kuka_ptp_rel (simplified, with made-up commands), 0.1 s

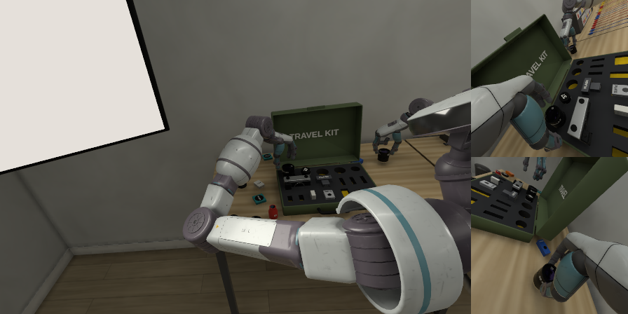R joints 95 58 -57 89 96 -68 -35, 794 -332 874, 0 1 -100, 52 85 1, 25, tips 21 26 153, 23 89 155, 9 54 86. L joints 92 50 -44 106 81 -76 -8, 751 193 962, 2 -3 -100, -60 80 -4, 77, tips 22 -9 153, 34 -106 154, 9 -106 154. Torso joints 347. Base. Camera -223 477 1601, 86 -6 -51, -15 -98 -14

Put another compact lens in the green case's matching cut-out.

R: PTP_REL {A1 1.06, A2 0.30, A3 0.21, A4 1.62, A5 -0.04, A6 -0.89, A7 1.91}
R: GRIP(10.3)
R: SET_middle({middle_x 0.0, middle_y 0.4, middle_z -2.4})
L: PTP_REL {A1 -0.25, A2 1.70, A3 0.61, A4 -1.34, A5 1.37, A6 0.38, A7 -2.07}
L: GRIP(78.1)
SET_torso({t1 -0.9})
